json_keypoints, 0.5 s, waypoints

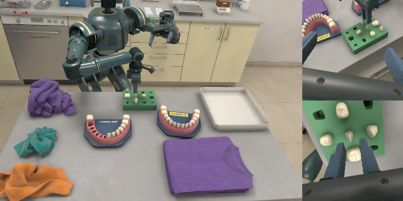R 426 -183 100, 1 1 -100, 70 -71 0, 24. L 372 73 276, 36 -82 -44, -90 -18 -39, 110. Base. Camera 1112 -986 870, -45 64 -62, 77 63 8
{"right": {"points": [424.7, -184.2, 219.8, 410.4, -167.8, 99.7, 441.2, -198.8, 99.8]}, "left": {"points": [328.9, 171.6, 328.7, 313.4, 61.3, 249.9, 430.5, 84.9, 301.2]}, "base": [0.0, 0.0, 0.000]}

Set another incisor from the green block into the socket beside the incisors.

{"right": {"points": [424.2, -178.8, 212.2, 409.3, -161.5, 92.3, 440.0, -192.8, 92.0]}, "left": {"points": [328.8, 171.4, 328.6, 313.4, 61.1, 249.8, 430.5, 84.6, 301.0]}, "base": [0.2, -0.1, 0.000]}
